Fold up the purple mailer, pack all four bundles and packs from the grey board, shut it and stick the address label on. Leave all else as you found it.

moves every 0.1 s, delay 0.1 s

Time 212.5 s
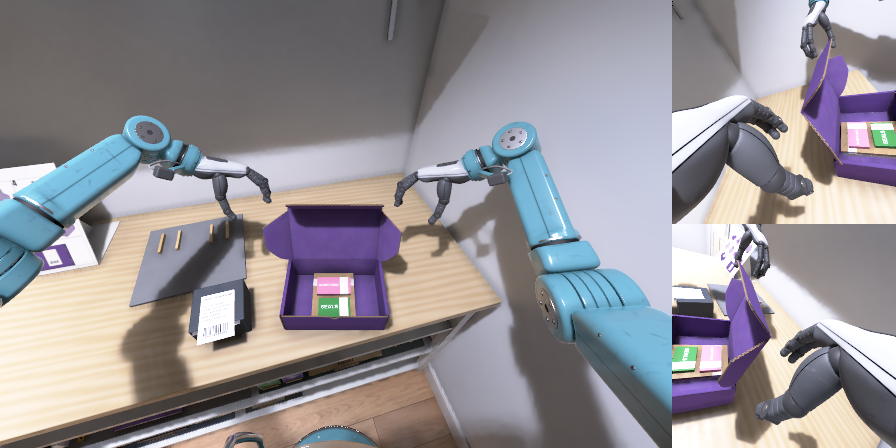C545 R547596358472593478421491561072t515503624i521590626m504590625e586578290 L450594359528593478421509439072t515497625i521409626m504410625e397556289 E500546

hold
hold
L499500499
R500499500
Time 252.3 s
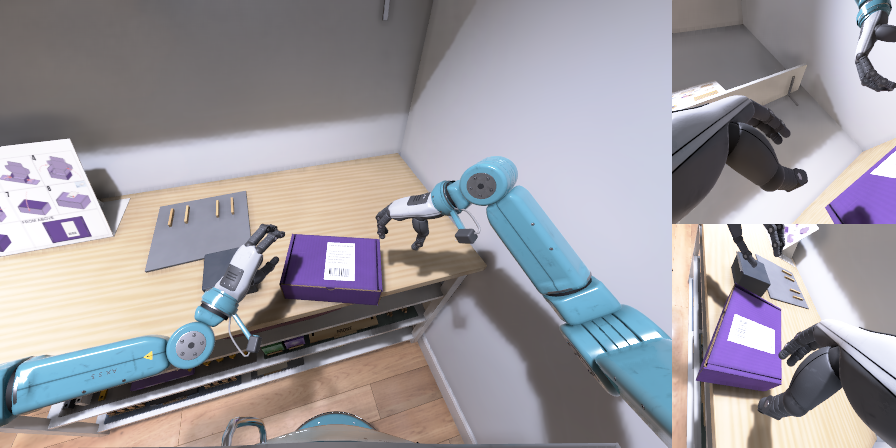C547 R537607340500600500413500549060t515509625i521584626m504584625e596587276 L468606332537547580481588457050t515485624i521420626m504420626e384580254 E500548

done
